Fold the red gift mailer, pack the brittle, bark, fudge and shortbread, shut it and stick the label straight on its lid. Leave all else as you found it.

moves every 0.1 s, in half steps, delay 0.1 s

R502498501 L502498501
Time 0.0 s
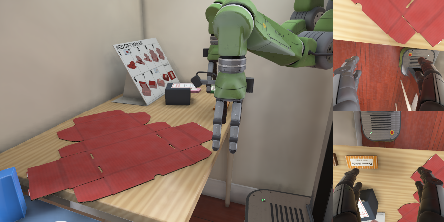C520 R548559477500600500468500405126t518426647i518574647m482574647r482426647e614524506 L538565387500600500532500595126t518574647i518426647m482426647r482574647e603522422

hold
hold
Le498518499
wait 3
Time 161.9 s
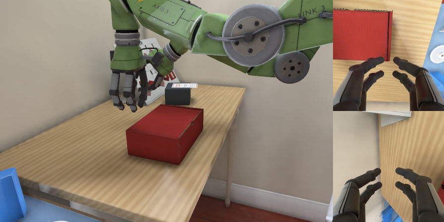C520 R476551466427564524561577479032t518476647i518524646m482524646r482476646e595535439 L478551404497600501462500407019t518518646i518483646m482482646r482518646e542507361

B485471500
B481462501
L509496505 B477454501
B474447501
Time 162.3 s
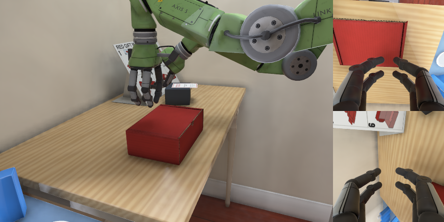C520 R486551474427564524561577480032t518476647i518524646m482524646r482476646e605535447 L488551412497600501462500407019t518518646i518483646m482482646r482518646e552507370

B472443500
B471441501
B470440501
B470441501
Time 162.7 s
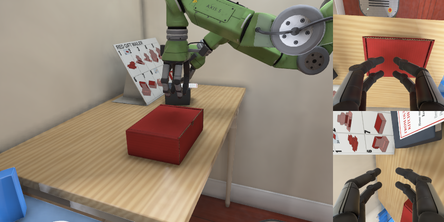C520 R509551494427564524561577480032t518476647i518524646m482524646r482476646e625535465 L511551432497600501462500407019t518518646i518483646m482482646r482518646e572507387

B472444500
B474448500
B477453501
B481461501
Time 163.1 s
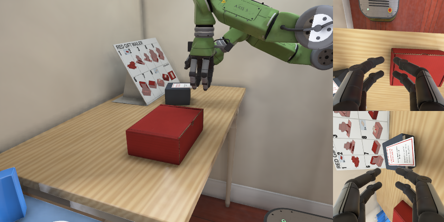C520 R528551509427564524561577480032t518476647i518524646m482524646r482476646e645535483 L529550447497600501463499407019t518518646i518483646m482482646r482518646e593507405

B485469500
B489478500
B494488500
hold
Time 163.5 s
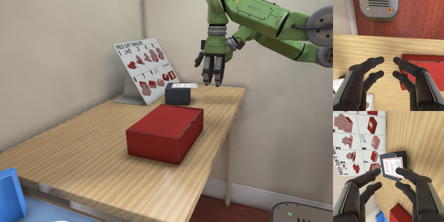C520 R540551520427564523561577480032t518476647i518524646m482524646r482476646e657535493 L542550458497600500463499407019t518518646i518483646m482482646r482518646e605507415

hold
hold
hold
hold
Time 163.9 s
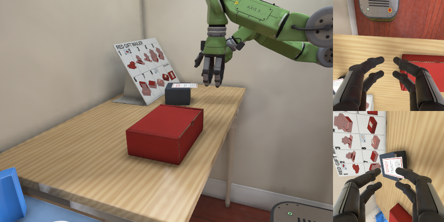C520 R539551519427564524561577480032t518476647i518524646m482524646r482476646e658535494 L541551457497600501463500407019t518518646i518483646m482482646r482518646e605507416

hold
hold
hold
hold
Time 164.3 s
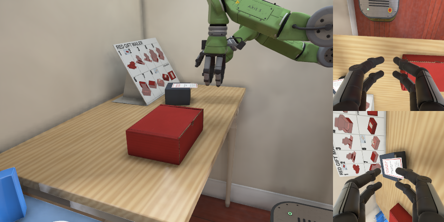C520 R540551520427564524561577480032t518476647i518524646m482524646r482476646e658535494 L542550458497600501463499407019t518518646i518483646m482482646r482518646e606507416

R506536498507500523500
R513570495514500544500
R520572492515500546500
R517556493512500540500
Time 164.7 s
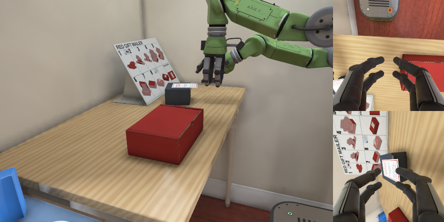C520 R541560519417548528545588485032t518476647i518524646m482524646r482476646e667538492 L541551458497600501463500407019t518518646i518483646m482482646r482518646e605507416

R511552495511500537500
R508542492507498527500
R504522490504496514500
hold
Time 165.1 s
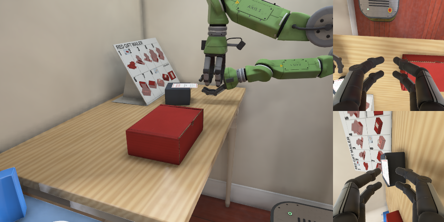C520 R542568519409527530526596491032t518476647i518524646m482524646r482476646e675539491 L542550458497600501463500407019t518518646i518483646m482482646r482518646e605507416

hold
hold
hold
hold
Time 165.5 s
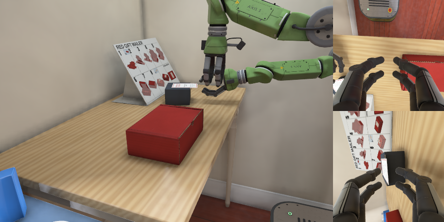C520 R543569518408525529524597492032t518476647i518524646m482524646r482476646e676539491 L542550458497600501463500407019t518518646i518483646m482482646r482518646e605507416

hold
hold
R501500502
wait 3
R481502506500502500500
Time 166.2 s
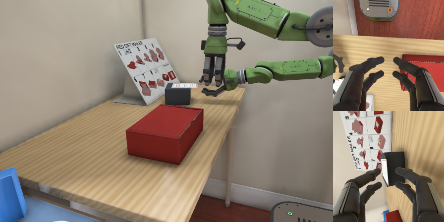C520 R542569518408525529524597492032t518476647i518524646m482524646r482476646e676539491 L542550458497600501463500407019t518518646i518483646m482482646r482518646e605507416

R460506512
R458504513
R467500509
R483498505
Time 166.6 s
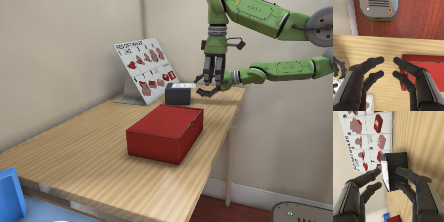C520 R536570521408525530524597492032t518476647i518524646m482524646r482476646e669540492 L541551458497600501463500407019t518518646i518483646m482482646r482518646e605507416

hold
hold
hold
Rt500503500i500498500m500498500r500502500
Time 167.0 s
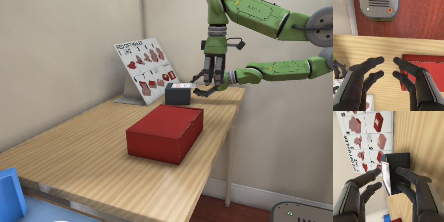C520 R533570521408525530524597492032t518476647i518524646m482524646r482476646e666540492 L542551458497600501463500407019t518518646i518483646m482482646r482518646e606507415

Rt500506500i500495500m500496500r500504500
Rr500504500
Rt500506500i500495500m500496500r500504500
Rt500505500i500495500m500496500r500504500
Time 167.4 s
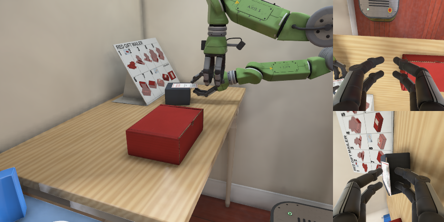C520 R533570521408526530524597492024t518481647i518521646m482521646r482479646e666540492 L541551458497600501463500407019t518518646i518483646m482482646r482518646e605507416

Rt500505500i500495500m500496500r500504500
Rt500505500i500495500m500496500r500504500
Rt500505500i500495500m500496500r500504500
Rt500505500i500495500m500496500r500504500
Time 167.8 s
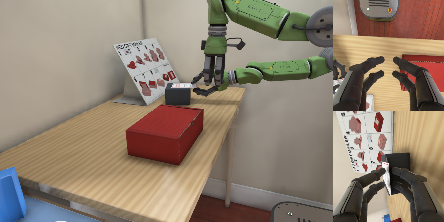C520 R533570521408526530524597492012t518487647i518515646m482517646r482483646e666540492 L542550458497600501463500407019t518518646i518483646m482482646r482518646e605507416

Rt500505500i500495500m500496500r500504500
Rt500505500i500495500m500496500r500504500
Rt500504500i500495500m500496500r500505500
Rt500500499i500495500m500496500r500505500
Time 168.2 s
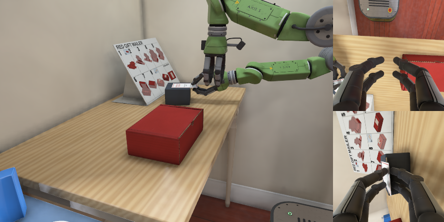C520 R533570521408525530524597492001t518492647i518510647m482512646r482487646e666540492 L542551458497600501463500407019t518518646i518483646m482482646r482518646e605507416

Ri500495500m500496500r500505500
Ri500499499m500496500r500505500
Rm500495500r500505500
R502494499t500503498i500494497m500497498r500504498
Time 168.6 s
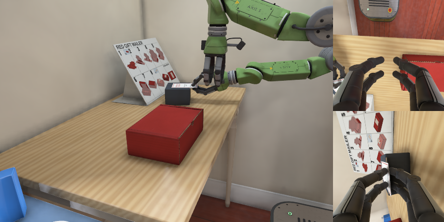C520 R533570521408526530524597492000t518492647i518507647m482508646r482492647e666540492 L542551458497600501463500407019t518518646i518483646m482482646r482518646e605507416

R502486499t500510496i500484493m500488494r500512493
R500476500t500515493i500476488m500479488r500521488
R502462499t500516492i500476487m500476487r500522487
R502442499500500500500m500474485r500519490
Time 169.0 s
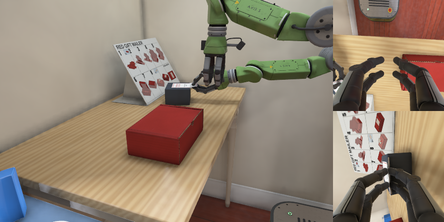C520 R533569521408526530525596491000t518494646i518505646m482509647r482496645e666540492 L541551458497600501463500407019t518518646i518483646m482482646r482518646e605507416

R504420498498502496500r500510495
R512426497496502486500m500471483r500511494
R509422496495500483500r500512494
R507432497493498483500
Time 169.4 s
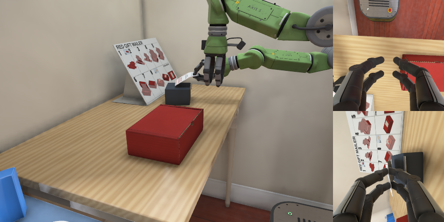C520 R534554521410530531529595490000t518494646i518505646m482509647r482498644e667538492 L542550458497600501463500407019t518518646i518483646m482482646r482518646e606507415

R506458498495498489500
hold
R502496499
hold
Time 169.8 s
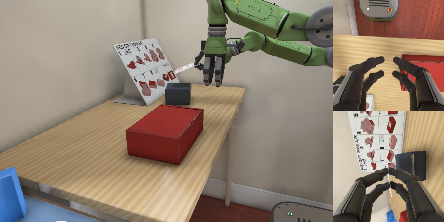C520 R535545521412539528537592488000t518494646i518505646m482508647r482498644e665537492 L541551458497600501463500407019t518518646i518483646m482482646r482518646e605507416

hold
Rt500515492i500476486m500474484
hold
B501505500
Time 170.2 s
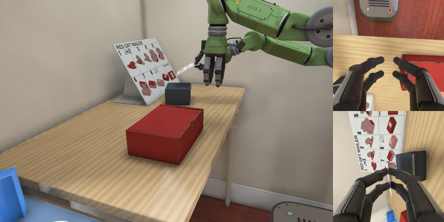C520 R535545521412539529537592488000t518494646i518505646m482508647r482498644e665537492 L542550458497600501463500407019t518518646i518483646m482482646r482518646e605507416

Rr500513495 B503513500
B504523500
B506532500
B508541500
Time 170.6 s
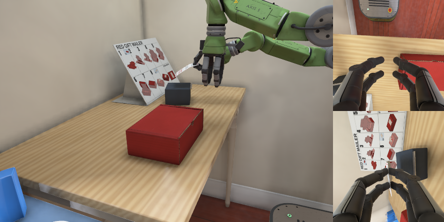C520 R533545518412539528537592487000t518494646i518505646m482508647r482497644e662537488 L539550454497600500463499407019t518518646i518483646m482482646r482518646e602507411

B510548500
Rm500473483r500512495 B510554499
B511558499
B512561500
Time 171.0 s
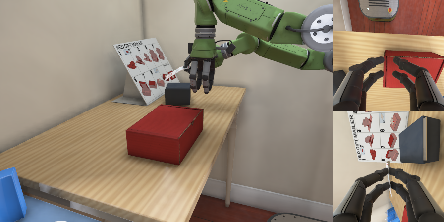C520 R521545500412539529537592487000t518494646i518505646m482508647r482497644e651537471 L527551437497600501463500407019t518518646i518483646m482482646r482518646e591507394

B513563500
B513564500
Ri500475485 B512563499
B512560500
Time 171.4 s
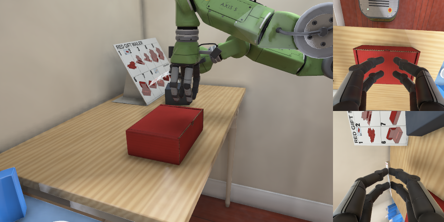C520 R506545477412539529537592487000t518494646i518505646m482508647r482497644e635537448 L512550414497600501463499407019t518518646i518483646m482482646r482518646e576507371

B511557500
B510551500
B508544499
B507536500
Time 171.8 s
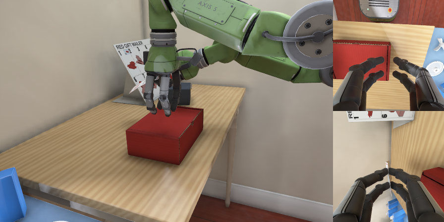C520 R492545455413539529537592488000t518494646i518505646m482508647r482497644e622537427 L498551392497600501462500407019t518518646i518483646m482482646r482518646e562507350

B505528500
B504518500
B502509500
Rm500473482r500511496
